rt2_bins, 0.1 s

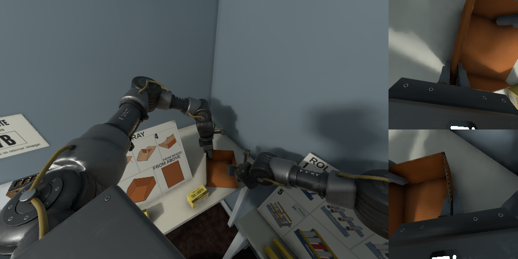R 587 153 26, 57 38 -73, 56 -83 1, 3. L 582 297 36, 11 -17 -98, -82 -57 0, 14. Base. Head 38 38. Camera 117 53 607, 63 48 -61, 61 -79 0

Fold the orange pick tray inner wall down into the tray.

0 128 128 128 128 128 128 254 128 128 128 128 128 128 236 128 128 128 128 128
